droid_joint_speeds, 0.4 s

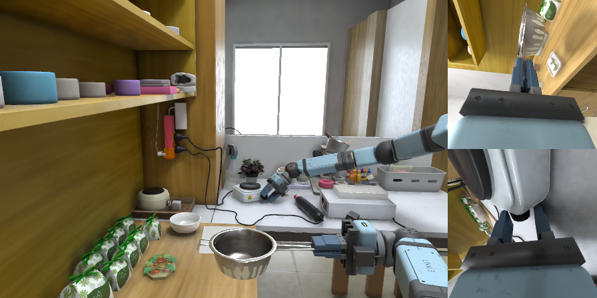R joints 30 64 -39 60 114 -41 -157, 645 -707 28, 67 29 -69, -57 -39 -72, 40. L joints 64 28 -100 125 -29 -105 4, 511 83 214, 100 9 -3, -3 0 -100, 4. Torso joints 266. Camera 596 695 535, 17 -96 -20, -98 -18 0

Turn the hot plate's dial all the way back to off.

[0.00, 0.00, 0.00, 0.01, 0.00, 0.00, 0.00, 0.61, 0.00, 0.00, 0.00, 0.00, 0.00, 0.00, 0.00, 1.00, 0.000]
